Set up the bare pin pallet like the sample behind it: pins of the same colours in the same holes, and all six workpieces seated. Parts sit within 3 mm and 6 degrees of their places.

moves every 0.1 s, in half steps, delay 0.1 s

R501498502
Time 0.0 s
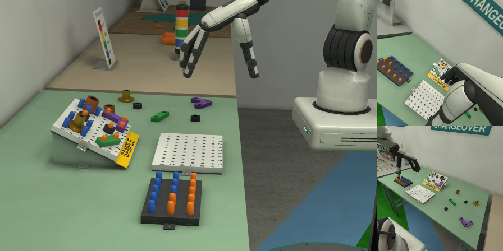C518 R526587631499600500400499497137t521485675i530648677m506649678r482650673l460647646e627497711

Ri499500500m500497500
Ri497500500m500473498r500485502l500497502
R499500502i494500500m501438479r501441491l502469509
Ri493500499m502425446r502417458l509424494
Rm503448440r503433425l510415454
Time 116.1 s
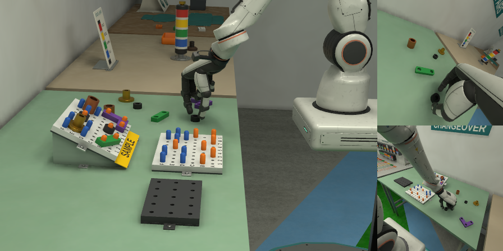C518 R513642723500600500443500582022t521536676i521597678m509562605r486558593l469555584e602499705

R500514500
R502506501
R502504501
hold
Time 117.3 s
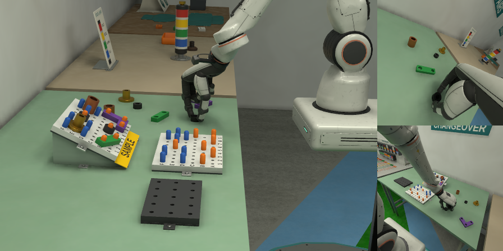C518 R513643723500600500443500582014t521541676i522590678m509562605r486558593l469555584e601499704

R500496500i500496499
R501480498t501509498i501491497m500500496r500500497l501500498
R500460494t502516496i503485495r500500496l501501496
R496440472500498500500t502517495i503485495m500500495r499500496
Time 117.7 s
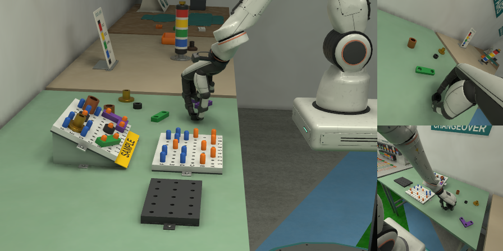C518 R512639722500600500443500582012t521541676i522587678m509562602r486558591l470556582e605498705

R492434443500496500500t501518495i502484495m500500495r499500496l501501496
R485448416i502484495r500500496l501501497
R482470399499496498500m500500496r500501496l501501497
R480486392499496498500m500500496r500501496l500501497
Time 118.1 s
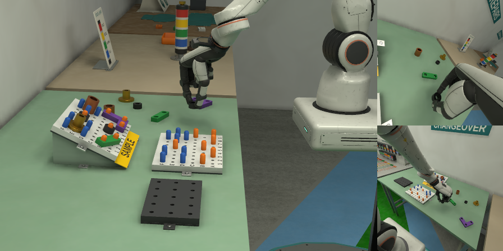C518 R510628706499600501442499581011t521542676i522587678m509562597r486558586l470557578e610498703

R481492388498496499500
R483494389498496499500m500500496r500501496l500501497
R481494388498494499500
R479494387m500501496l500501497
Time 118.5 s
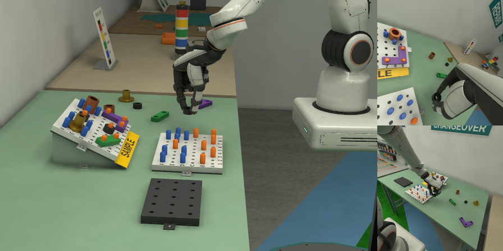C518 R506626685499600501440499580011t521542676i522587678m509562593r486559582l469559574e605499698

R480494390497496497500m500501497r499502498
R480494390496496499500
R481498394498496499500
R485506404498496499500
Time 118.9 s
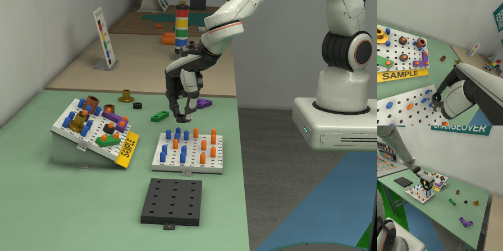C518 R502625661500600501438499578012t521542676i522587678m509563589r486560580l469559572e597502689

R487514417498496499500
R491524447498496501500
R495528475
R500518494
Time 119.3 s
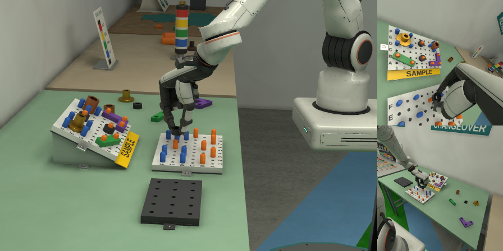C518 R499630645500600501436499577012t521542676i522587678m509563589r485560580l469559572e590508678

hold
R501498502498498499500
hold
hold
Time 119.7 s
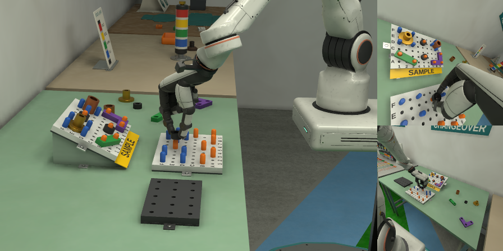C518 R499631645500600500435500576012t521542676i522587678m509563589r485560580l469559572e589508678

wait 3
R501496502
hold
R501498502
hold
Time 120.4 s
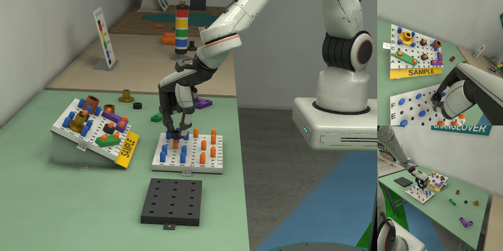C518 R499631645500600500435500576012t521542676i522587678m509563589r485560580l469559572e590508678

hold
R500500506
R498504508
R498504506
R501504502
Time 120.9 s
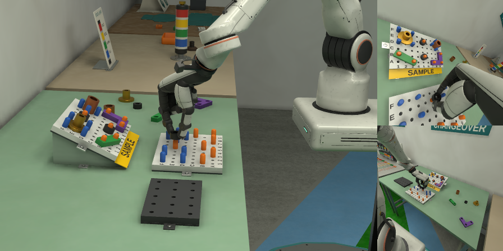C518 R498632646500600500435500576012t521542676i522587678m509563589r485560580l469559572e589508678

R501506502
R501508502
R501510502
R501510502
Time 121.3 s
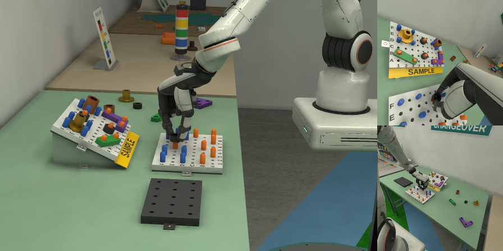C518 R498633646500600500435500576012t521542676i522587678m509563589r485560580l469559572e589508678

R501506502
hold
hold
R502506501
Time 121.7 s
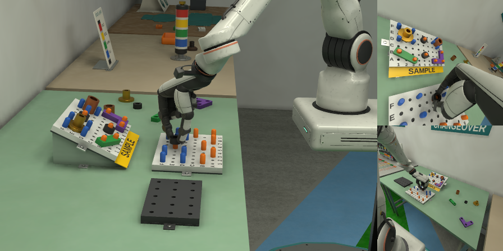C518 R498635646500600500435500576012t521542676i522587678m509563589r485560580l469559572e588509677

R502512501
R502514501
R501512502t502513497i502488497
R501510502t501504499i501496499
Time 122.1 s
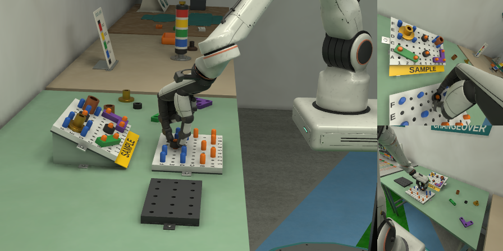C518 R498638646500600500435500576012t521542676i522587678m509563589r485560580l469559572e587510676

R501506502t500499500i500501500
Rt500499500
Rt500498500i500501500
Rt500498500i500502500
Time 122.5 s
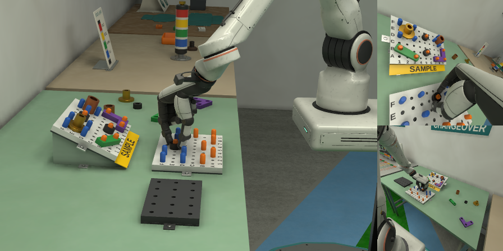C518 R498639646500600500435500576016t521540676i522589678m509563589r485560580l469559572e586510676

R501496502t500496500i500504500
R501478502i499504500m500500501r500500501l500500501
R500460506t500499500i499504500m500497505r500497504l500499502
R493446529500502500500m500498510r500497509l501497507
R485444558m500501507r501499506l500498504
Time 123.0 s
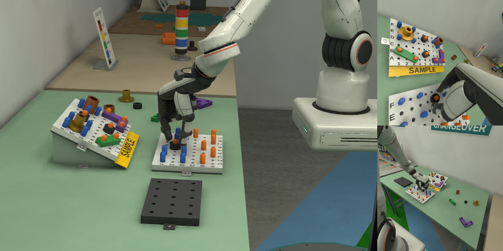C518 R498635646500600500435500576020t521537676i522594678m509562591r486559581l468559573e588509678

R475460584500502500500i500501500m500500504r500500504l501498507
R470482600500502500500m499500503r500500503l501499506
R469496605500504500500m499500503l501499506
R468498609m500500503r500500503
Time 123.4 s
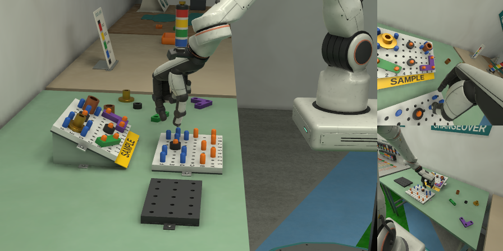C518 R493627665501600500436501577021t521537676i522596678m509561600r486558589l469556583e591504688

R468498607m500500503r500500503
R468498609501504502500m500500503r500500503
R468498607m500500503
R468500607501504502500m500501503
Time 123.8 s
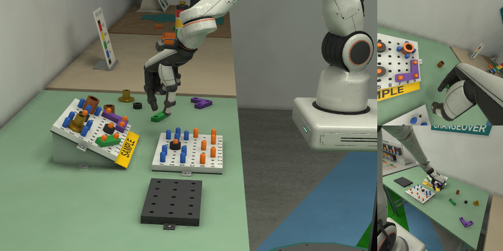C518 R485627689501600499438501579021t521537676i522596678m509561603r486557593l469555585e590504696

R469500605
R469498605
R466498607501504502500
R467498605
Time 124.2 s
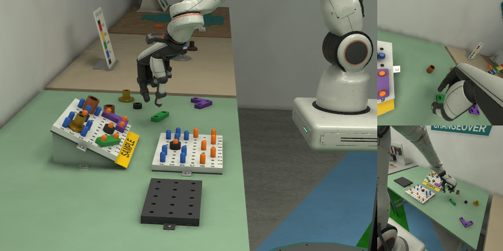C518 R479627709501600499439501579021t521537676i522596678m509562606r486557593l469555585e588504701

R466500607502504501500
R466500609
R469504605503504503500
R470510602
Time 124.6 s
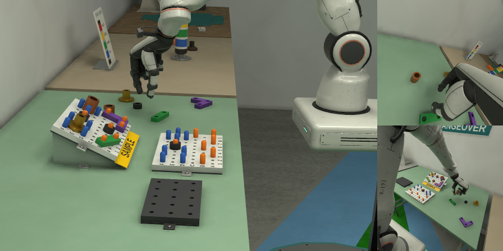C518 R472627732501600499441502581021t521537676i522596678m509562606r486557593l469555585e582506707

R474524586501502502500
R481538565501504502500
R489544538
R495540515
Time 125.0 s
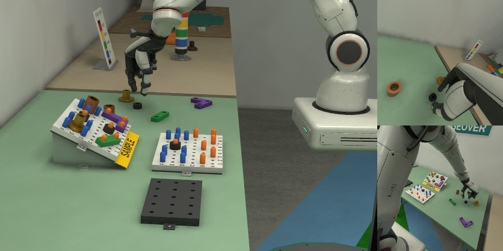C518 R466632751501600499443501582021t521537676i522596678m509562606r486557593l469555585e575511714

R498522501
hold
hold
R502498499
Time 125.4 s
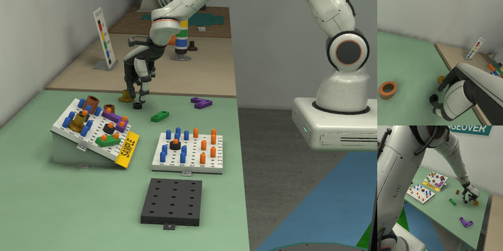C518 R465638753500600500443500582021t521537676i522596678m509562606r486557593l469555585e572513715

hold
hold
hold
R502498499
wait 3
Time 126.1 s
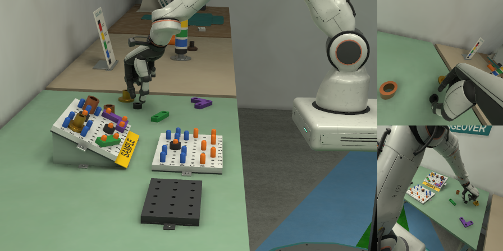C518 R465638753500600500443500582021t521537676i522596678m509562606r486557593l469555585e572513715

R502512501
R501524502
R501526502
R502518501
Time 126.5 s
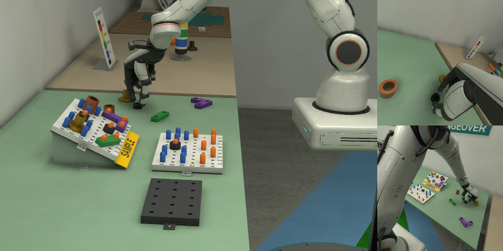C518 R465642753500600500443500582021t521537676i522596678m509562606r486557593l469555585e570515715

R502510501
R502508501
hold
hold
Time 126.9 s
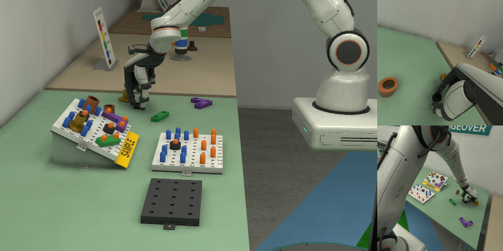C518 R465644753499600500443500582021t521537676i522596678m509562606r486557593l469555585e569515715

R502496499t500502500i500497500
R502492499t500504500i500495500
Ri500494500
R502496501t500503500i500494500
Rt500503500i500494500
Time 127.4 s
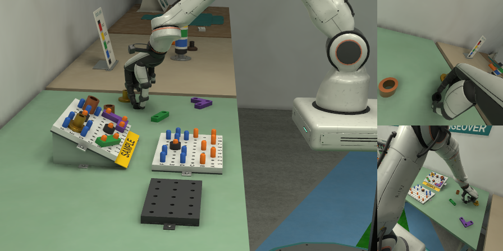C518 R465643753500600500443500582015t522541676i522591678m509562606r486557593l469555585e569515715

Rt500499500i500498499
Rt501506499i501493498m500500498r500500499l501500499
R502496501t501513497i502488496m500499495r500500496l501501496
R502480499t501518495i502484495
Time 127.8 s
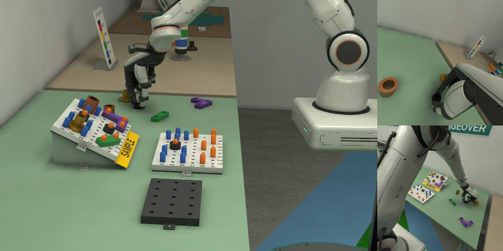C518 R465643753500600500443500582013t521541677i522587678m509562605r486557593l470555584e569515715

R504462495m500500495r500500496l501501496
R514442475t502518495i502484495m500500495r500500496l501501496
R525438451501498498500r500501496
R536448427m500500496r500501496l500501497
